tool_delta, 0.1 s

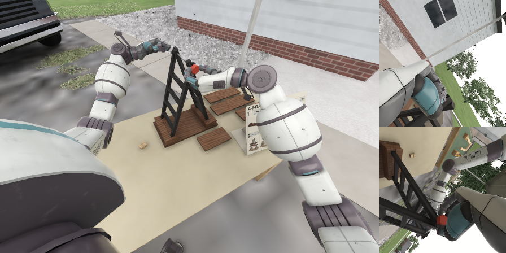R 26 287 536, -45 1 89, -87 20 -44, 27, tips 22 34 152, 35 80 154, 9 82 154. L -113 281 751, 86 -9 -51, -51 -3 -86, 0, tips 31 -54 100, 26 -61 154, 8 -54 93. Base. Head 34 50. Camera 1472, 0 77 64, 100 0 0

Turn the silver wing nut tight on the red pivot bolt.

R499500499501500504485t499516496i499493498m500491497 L493506503499501500500t499500499i500501500m501500501 B500500500
